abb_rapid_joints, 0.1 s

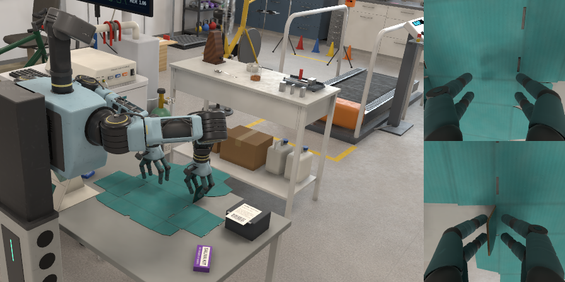R joints 96 40 -125 93 94 -59 -42, 485 -210 46, 0 0 -100, -5 100 0, 21, tips 19 -18 131, 19 19 131, -19 19 131, -19 -20 131. L joints 79 16 -103 89 81 -67 -13, 436 -22 52, 0 -13 -99, -3 99 -13, 72, tips 19 43 132, 19 -44 131, -19 -44 131, -19 45 132. Torso joints 687. Base. Camera -728 -1196 968, 72 56 -41, 64 -77 7
T_ROB_R: MoveAbsJ [96.5,39.7,-125.3,93.2,93.8,-58.7,-41.9], vmax, fine, tool0;
T_ROB_R: g_MoveTo 21.4;
T_ROB_R: Set_thumb [18.5,-18.5,130.8];
T_ROB_R: Set_index [18.6,19.1,130.7];
T_ROB_R: Set_middle [-18.6,19.1,130.7];
T_ROB_R: Set_ring [-18.6,-19.5,130.7];
T_ROB_L: MoveAbsJ [79.5,15.8,-103.0,89.3,81.3,-66.7,-12.7], vmax, fine, tool0;
T_ROB_L: g_MoveTo 71.5;
T_ROB_L: Set_thumb [18.6,43.3,131.5];
T_ROB_L: Set_index [18.6,-44.4,131.5];
T_ROB_L: Set_middle [-18.6,-44.4,131.4];
T_ROB_L: Set_ring [-18.6,45.1,131.6];
Set_torso [687.2];
Set_base [0.0,0.0,0.0];

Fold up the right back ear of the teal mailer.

T_ROB_R: MoveAbsJ [96.6,39.7,-125.2,93.2,93.9,-58.8,-42.0], vmax, fine, tool0;
T_ROB_R: g_MoveTo 14.6;
T_ROB_R: Set_thumb [18.5,-14.5,130.8];
T_ROB_R: Set_index [18.6,15.1,130.7];
T_ROB_R: Set_middle [-18.6,15.1,130.7];
T_ROB_R: Set_ring [-18.6,-15.5,130.7];
T_ROB_L: MoveAbsJ [79.3,21.9,-100.8,87.3,85.4,-63.9,-22.8], vmax, fine, tool0;
T_ROB_L: g_MoveTo 53.1;
T_ROB_L: Set_thumb [18.6,32.3,131.5];
T_ROB_L: Set_index [18.6,-33.4,131.5];
T_ROB_L: Set_middle [-18.6,-33.4,131.4];
T_ROB_L: Set_ring [-18.6,35.1,131.6];
Set_torso [686.2];
